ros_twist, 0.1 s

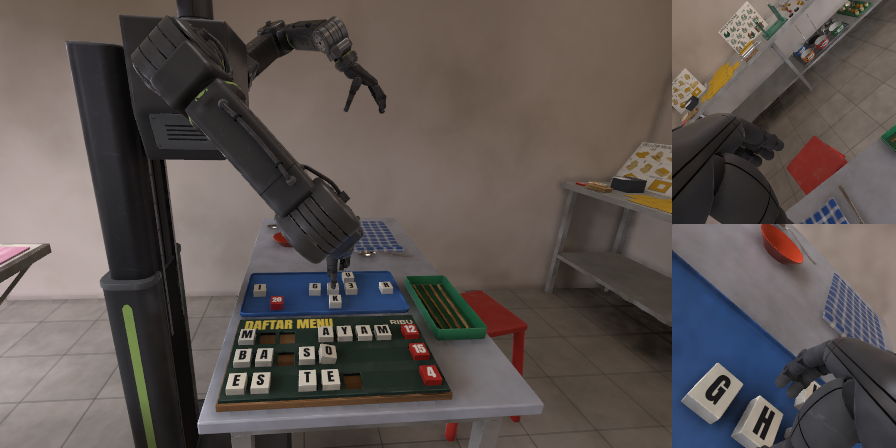R 337 36 44, 0 0 -100, 6 100 0, 51, tips 12 7 105, 20 71 106, 5 71 106, -8 34 56, -18 33 50. L 429 203 470, 0 0 -100, -100 0 0, 81, tips 13 10 103, 18 -89 104, 3 -90 105, -11 -90 102, -24 -88 86. Base. Camera 241 -796 482, 11 94 -32, 99 -11 3

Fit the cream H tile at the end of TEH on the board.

right_twist: {linear: {x: 0.005, y: 0.003, z: -0.028}, angular: {x: 0.00, y: 0.01, z: 0.09}}
right_gripper: {position: 0.050}
right_thumb: {thumb_x: -0.001, thumb_y: 0.012, thumb_z: 0.000}
right_index: {index_x: 0.000, index_y: 0.000, index_z: 0.000}
right_middle: {middle_x: 0.000, middle_y: -0.016, middle_z: 0.000}
right_ring: {ring_x: 0.000, ring_y: 0.000, ring_z: 0.000}
right_little: {little_x: 0.000, little_y: 0.000, little_z: 0.000}
left_twist: {linear: {x: 0.000, y: 0.000, z: 0.000}, angular: {x: 0.00, y: 0.00, z: 0.00}}
left_gripper: {position: 0.081}
left_thumb: {thumb_x: 0.000, thumb_y: 0.000, thumb_z: 0.000}
left_index: {index_x: 0.000, index_y: 0.000, index_z: 0.000}
left_middle: {middle_x: 0.000, middle_y: 0.000, middle_z: 0.000}
left_ring: {ring_x: 0.000, ring_y: 0.000, ring_z: 0.000}
left_little: {little_x: 0.000, little_y: 0.000, little_z: 0.000}
cmd_vel: {linear: {x: 0.000, y: 0.000}, angular: {z: 0.00}}
